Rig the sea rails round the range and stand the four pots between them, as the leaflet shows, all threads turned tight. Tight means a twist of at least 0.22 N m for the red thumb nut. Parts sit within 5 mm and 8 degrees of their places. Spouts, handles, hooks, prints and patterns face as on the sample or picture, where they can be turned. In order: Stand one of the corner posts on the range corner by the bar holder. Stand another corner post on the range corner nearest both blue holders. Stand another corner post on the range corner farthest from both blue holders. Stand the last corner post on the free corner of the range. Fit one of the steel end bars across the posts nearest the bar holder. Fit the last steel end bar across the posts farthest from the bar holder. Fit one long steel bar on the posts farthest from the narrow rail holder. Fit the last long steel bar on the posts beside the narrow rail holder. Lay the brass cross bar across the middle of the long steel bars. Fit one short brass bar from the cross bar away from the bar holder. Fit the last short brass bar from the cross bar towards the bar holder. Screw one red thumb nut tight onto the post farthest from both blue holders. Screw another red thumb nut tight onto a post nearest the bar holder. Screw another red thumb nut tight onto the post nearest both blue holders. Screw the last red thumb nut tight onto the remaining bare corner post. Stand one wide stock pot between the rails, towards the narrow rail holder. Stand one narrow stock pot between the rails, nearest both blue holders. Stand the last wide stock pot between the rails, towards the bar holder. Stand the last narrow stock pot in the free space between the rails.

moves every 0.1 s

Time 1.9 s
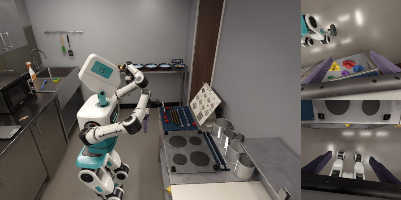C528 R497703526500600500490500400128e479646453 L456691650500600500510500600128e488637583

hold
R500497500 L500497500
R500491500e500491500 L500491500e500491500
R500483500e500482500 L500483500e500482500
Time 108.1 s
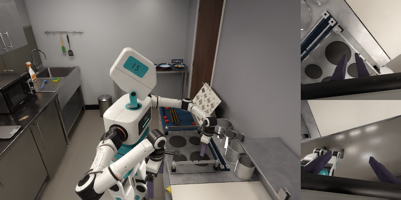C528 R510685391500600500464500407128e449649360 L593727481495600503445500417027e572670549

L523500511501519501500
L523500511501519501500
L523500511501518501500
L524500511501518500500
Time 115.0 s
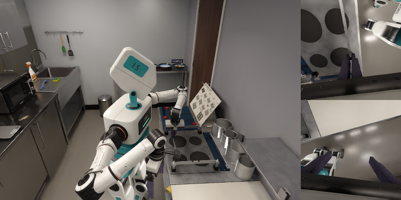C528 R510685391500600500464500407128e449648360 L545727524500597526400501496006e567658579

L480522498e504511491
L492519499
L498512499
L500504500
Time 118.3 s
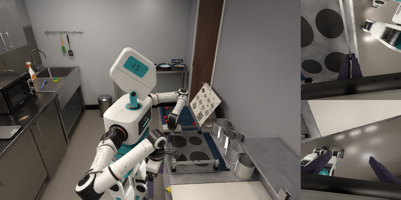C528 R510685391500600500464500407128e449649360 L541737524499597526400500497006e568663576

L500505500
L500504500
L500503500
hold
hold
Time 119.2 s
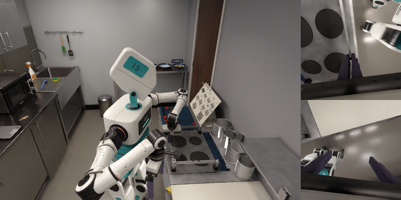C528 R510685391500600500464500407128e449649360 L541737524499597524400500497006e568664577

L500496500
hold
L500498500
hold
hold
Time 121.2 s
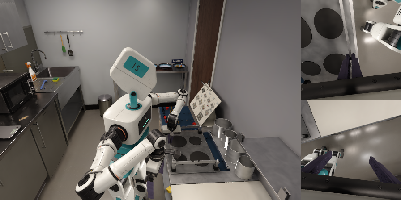C528 R510685391500600500464500407128e449649360 L541739524499597524400500496006e567665578

L500507500
L500507500500500500522
hold
hold
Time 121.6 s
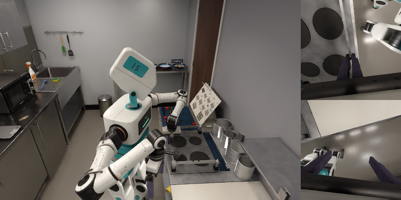C528 R510685391500600500464500407128e449649360 L541742524499597524400500496018e567667578

hold
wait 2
L500499500
L500492500
L500484499e501489501
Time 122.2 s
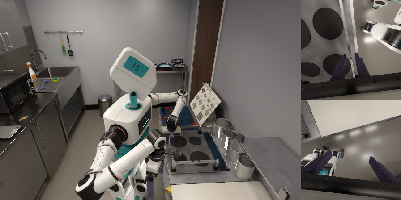C528 R510685391500600500464500407128e449649360 L541741524499597524400500496028e567666578

L501475499498499500500e499482506
L506470498497499500500
L521475495496500500500
L537483492495500500500
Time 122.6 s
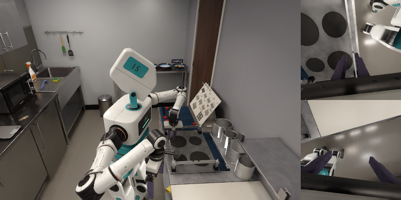C528 R510685391500600500464500407128e449649360 L545729523499598519400500496028e566659582

L547492490494500500500
L551498489494500499500
L553501489494500499500
L553501488494500499500e501500498
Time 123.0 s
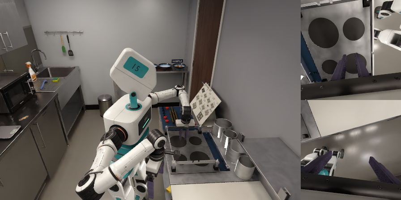C528 R510685391500600500464500407128e449649360 L567727518499599510400499495028e563659586

L552501489495500499500e503499494
L553501488495500499500e504501493
L553501488494501499500e505503490
L553500488494500499500e506502487
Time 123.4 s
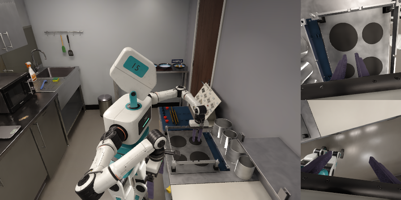C528 R510686391500600500464500407128e449649360 L588727514499600503400499495028e565660583

L552500488494500499500e507501483
L552501488494500498500
L553501488495500498500
L552501488495500499500
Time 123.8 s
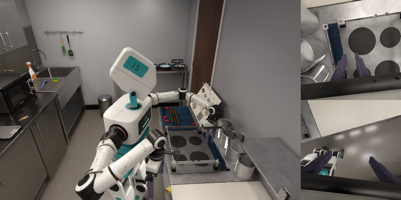C528 R510685391500600500464500407128e449649360 L614727509499600493400499496028e569660573

L552501487494500499500
L549504488494500498500
L537513491496500498500
L524523494
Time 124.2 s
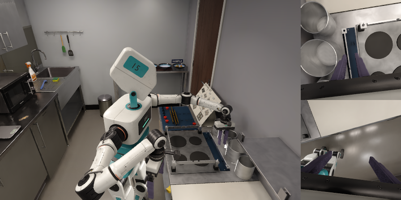C528 R510685391500600500464500407128e449649360 L634729505500599485400499496028e572663557

L512529496
L504531498500500499500
L501526499
L500519500
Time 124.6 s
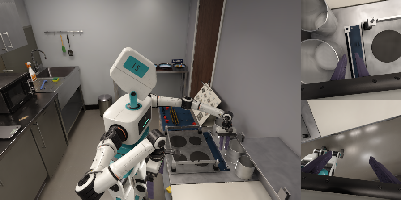C528 R510685391500600500464500407128e449649360 L638742504500599485400500496028e572668551

L500510500
hold
hold
L500503508
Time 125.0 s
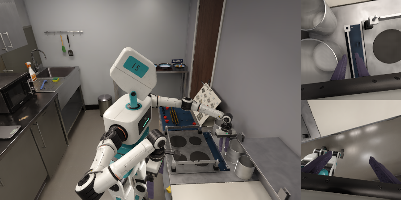C528 R510685391500600500464500407128e449649360 L638744504501599485400500496028e572670551

L500506517
L499509527
L499511534501501500500
L500512537
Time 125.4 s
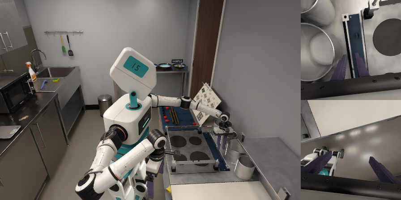C528 R510685391500600500464500407128e449649360 L637748515501599485400500496028e571671560

L500512534
L499515525
L499517514501500500500
L500517506
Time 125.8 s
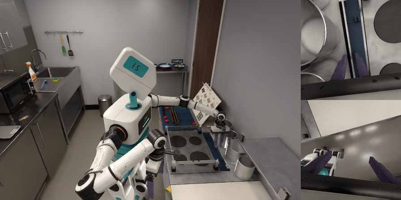C528 R510685391500600500464500407128e449649360 L637754526501599486400500497028e570674567

L500515502
L500508500
hold
L500500500
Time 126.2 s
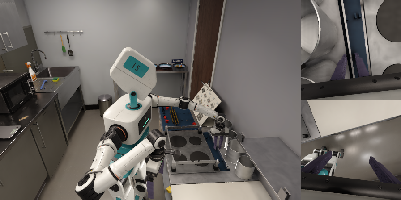C528 R510685391500600500464500407128e449649360 L637758527501599486400500496028e569676566

hold
L500500500500500500472
hold
hold
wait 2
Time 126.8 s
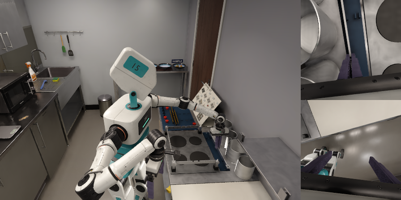C528 R510685391500600500464500407128e449649360 L637758527501599486400500496006e569676566

hold
L501499500
L501493500
L501486500
L501476499
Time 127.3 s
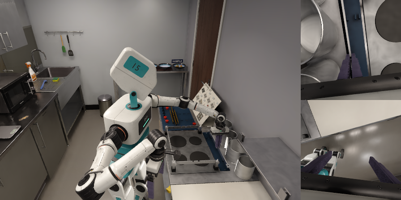C528 R510685391500600500464500407128e449649360 L637755527500599486400500496006e570675567

L501468499
L500463500
L499459500
L499458500
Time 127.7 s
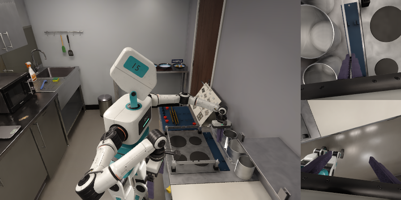C528 R510685391500600500464500407128e449649360 L637739527501599487400500496006e570668570

L496460499
L484467499
L471476499
L461488499
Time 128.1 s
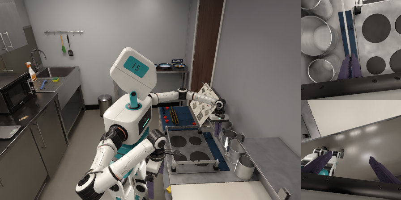C528 R510685391500600500464500407128e449649360 L628726526502599487400501496006e568662578

L458499499499500501500e486498532
L467512499e490502521
L480519499e495506510
L490520499500500501500e497506505
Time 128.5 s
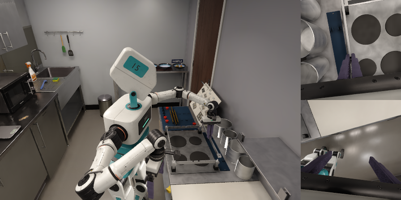C528 R510685391500600500464500407128e449649360 L616732526501599486400500496006e563663588

L497515499
L500506500
L500501500
hold
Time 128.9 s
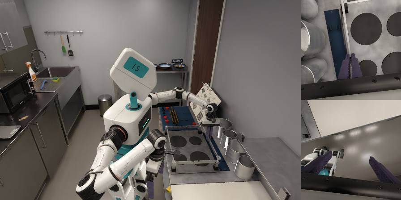C528 R510685391500600500464500407128e449649360 L616735526500599486400500496006e562664588

hold
L499500500
L499502501
L499504501
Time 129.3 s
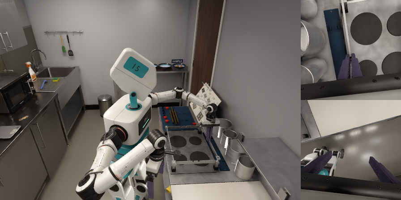C528 R510685391500600500464500407128e449649360 L616737526500599486400500496006e562665588

L500504501
L500504500
L500504500
hold
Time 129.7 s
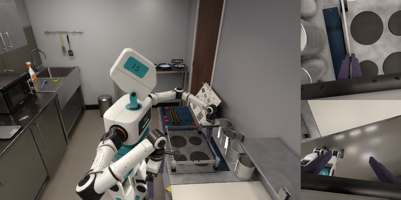C528 R510685391500600500464500407128e449649360 L616739526500599486400500496006e562666588

hold
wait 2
L500502500
L500505500
L499507500
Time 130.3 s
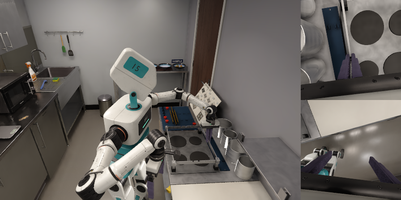C528 R510685391500600500464500407128e449649360 L616740526500599486400500496006e562666588

L499507500500500500522
hold
L500500500
hold
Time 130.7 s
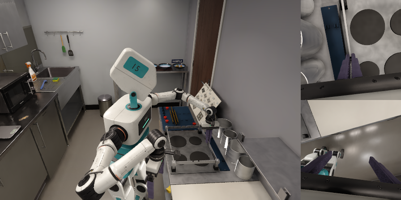C528 R510685391500600500464500407128e449649360 L616742526501599486400500496006e562667588

hold
hold
L500499500
L500493500
L500485500
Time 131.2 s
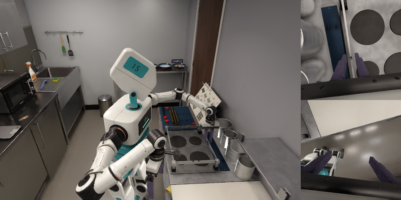C528 R510685391500600500464500407128e449649360 L616741526500599486400500496028e562667588

L499475501
L497469505501500500484
L491474519502500500500
L485482533502500500500
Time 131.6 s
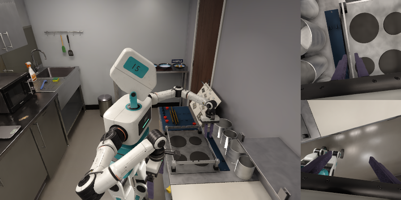C528 R510686391500600500464500407128e449649360 L614729530501599488400500496015e560663592

L480491542502500500500
L478497546
L477500548502500501500
L477501548
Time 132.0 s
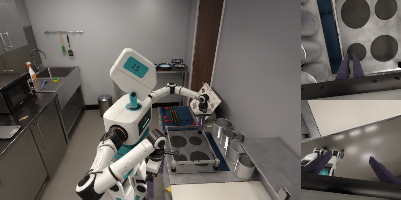C528 R510685391500600500464500407128e449649360 L604727550501600490400501496012e548662607

L478501547502500501500
L478500547502500501500
L477500548502500501500
L477500548502500501500
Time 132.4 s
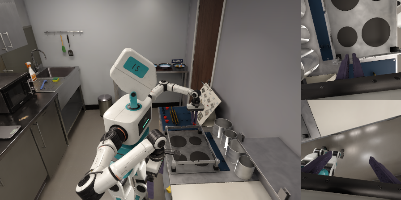C528 R510685391500600500464500407128e449649360 L594727571501600493400500496012e531661618

L478500547502500500500
L478500547502500500500
L477500548502500501500
L477500547502500501500
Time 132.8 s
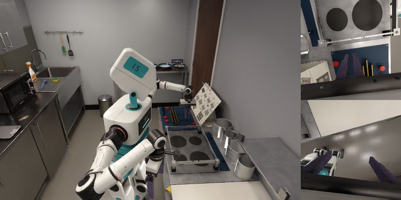C528 R510685391500600500464500407128e449649360 L583727592501600495400500496012e514660625

L478500547
L478500547502500500500e468500505
L477500548503500500500e470500503
L478500547e471501502
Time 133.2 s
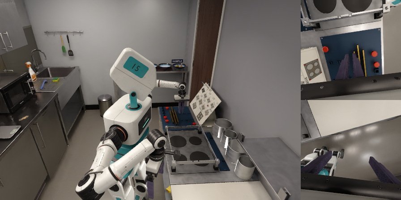C528 R510685391500600500464500407128e449649360 L574727610501600497400500496012e499659627

L479503545502500501500
L481507540502500501500
L487516527
L493525514
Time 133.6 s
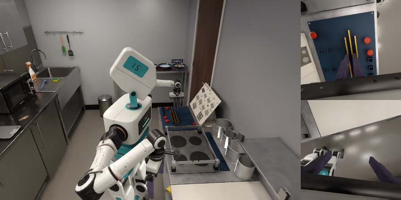C528 R510685391500600500464500407128e449649360 L565731630500600499400500496012e490659627

L498530506
L500530502e503504501
L500525500
L500518500
